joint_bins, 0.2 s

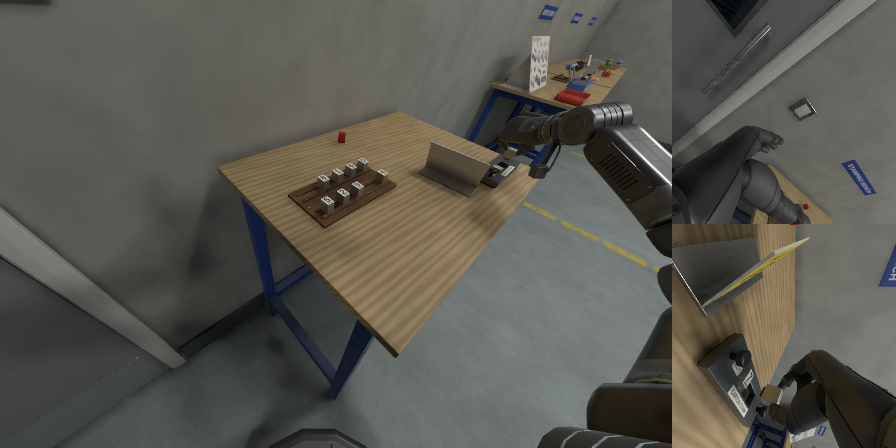R joints 117 84 -88 69 73 -45 -50, 562 -743 88, 27 -73 -63, 94 35 0, 10, tips 18 27 125, 18 60 126, 6 45 63, -10 42 56, -22 42 51. L joints 126 57 -44 138 -109 94 -16, 417 146 349, 64 -76 -5, -73 -63 25, 96, tips 15 12 123, 21 -106 124, 4 -106 125, -13 -107 122, -28 -104 102. Torso joints 127. Base. Camera 204 -37 348, 62 -33 -71, -38 -92 10

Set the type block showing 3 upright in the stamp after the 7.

122 130 126 130 128 135 132 0 128 128 128 128 128 128 128 128 128 128 128 128 128 128 128 128 128 128 128 128 128 128 255 128 128 128 128 128 128 128 128 128 128 128 128 128 128 128 128 128 128 128
